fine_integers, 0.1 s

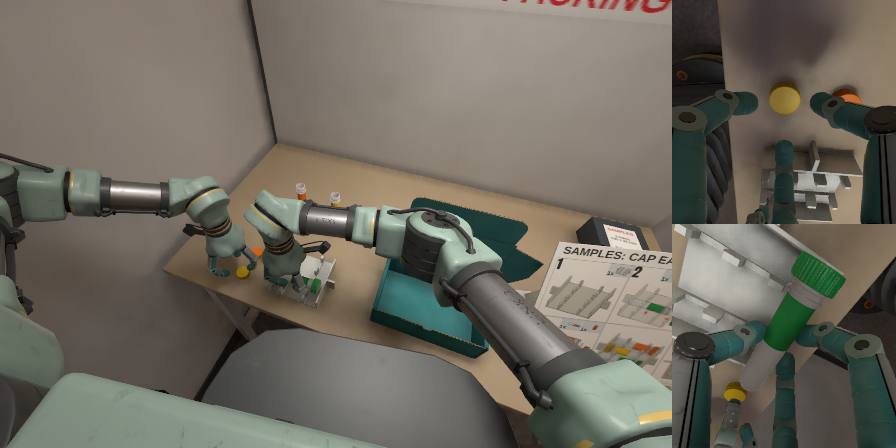R 394 187 71, -1 -3 -100, -99 16 0, 25, tips 0 -26 147, 16 10 145, -14 10 145. L 420 344 58, 0 0 -100, 89 46 0, 51, tips 0 34 146, 29 -16 146, -29 -16 146. Base. Camera 102 19 666, 63 12 -77, 19 -98 0
39382,18675,7111,20170,-23771,257,2523,0,-2559,14666,1636,973,14460,-1419,974,14453,41954,34403,5793,-16308,-26850,28,5112,0,3369,14650,2937,-1647,14599,-2899,-1643,14623,0,0,0

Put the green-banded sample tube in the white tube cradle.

39174,18789,5922,20079,-23882,141,987,0,-1166,14079,1664,206,14320,-1315,64,14231,41926,34374,4763,-16306,-26852,28,5128,0,3366,14648,2921,-1587,14590,-2903,-1646,14617,5,0,-1
